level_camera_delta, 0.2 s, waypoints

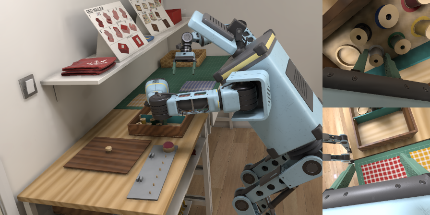R 74 536 1867, -21 83 -52, -93 0 36, 110. L -70 710 1572, 0 100 1, -45 0 89, 38. Base. Camera 749, -4 37 93, 99 11 0

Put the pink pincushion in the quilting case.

R500500500 L500496500 B500500500
